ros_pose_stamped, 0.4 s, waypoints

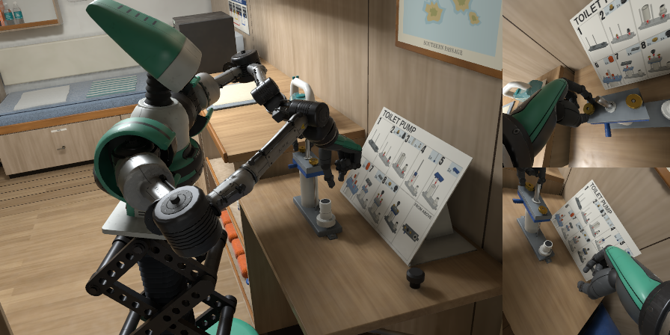R 490 -142 1043, 0 -1 -100, 65 76 -1, 10, tips 15 29 124, 15 65 125, 7 43 74, -10 40 66, -22 39 59. L 409 180 990, 0 -1 -100, -77 -64 0, 3, tips 2 -35 124, 28 -60 125, 7 -45 69, -10 -41 62, -21 -41 56. Base. Camera 434 -1132 1550, -13 90 -42, 99 9 -10
right_pose: {position: {x: 0.4895, y: -0.1420, z: 1.0429}, orientation: {x: 0.344, y: 0.939, z: -0.003, w: 0.000}}
right_gripper: {position: 0.0102}
right_thumb: {thumb_x: 0.0150, thumb_y: 0.0290, thumb_z: 0.1243}
right_index: {index_x: 0.0153, index_y: 0.0650, index_z: 0.1252}
right_middle: {middle_x: 0.0065, middle_y: 0.0434, middle_z: 0.0738}
right_ring: {ring_x: -0.0099, ring_y: 0.0403, ring_z: 0.0660}
right_little: {little_x: -0.0217, little_y: 0.0390, little_z: 0.0594}
left_pose: {position: {x: 0.4085, y: 0.1796, z: 0.9902}, orientation: {x: 0.904, y: -0.427, z: 0.004, w: 0.004}}
left_gripper: {position: 0.0025}
left_thumb: {thumb_x: 0.0016, thumb_y: -0.0351, thumb_z: 0.1240}
left_index: {index_x: 0.0284, index_y: -0.0600, index_z: 0.1253}
left_middle: {middle_x: 0.0070, middle_y: -0.0451, middle_z: 0.0690}
left_ring: {ring_x: -0.0097, ring_y: -0.0412, ring_z: 0.0619}
left_little: {little_x: -0.0210, little_y: -0.0405, little_z: 0.0557}
base: {forward: 0.0000, left: 0.0000, turn_left: 0.000}

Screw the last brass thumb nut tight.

right_pose: {position: {x: 0.4900, y: -0.1421, z: 1.0431}, orientation: {x: 0.347, y: 0.938, z: 0.001, w: 0.002}}
right_gripper: {position: 0.0096}
right_thumb: {thumb_x: 0.0150, thumb_y: 0.0291, thumb_z: 0.1243}
right_index: {index_x: 0.0147, index_y: 0.0651, index_z: 0.1250}
right_middle: {middle_x: 0.0064, middle_y: 0.0426, middle_z: 0.0730}
right_ring: {ring_x: -0.0099, ring_y: 0.0404, ring_z: 0.0655}
right_little: {little_x: -0.0215, little_y: 0.0390, little_z: 0.0594}
left_pose: {position: {x: 0.4084, y: 0.1796, z: 0.9906}, orientation: {x: 0.904, y: -0.427, z: 0.004, w: 0.004}}
left_gripper: {position: 0.0138}
left_thumb: {thumb_x: 0.0084, thumb_y: -0.0264, thumb_z: 0.1241}
left_index: {index_x: 0.0216, index_y: -0.0682, index_z: 0.1253}
left_middle: {middle_x: 0.0069, middle_y: -0.0451, middle_z: 0.0683}
left_ring: {ring_x: -0.0099, ring_y: -0.0412, ring_z: 0.0605}
left_little: {little_x: -0.0210, little_y: -0.0406, little_z: 0.0553}
base: {forward: 0.0000, left: 0.0002, turn_left: -0.001}
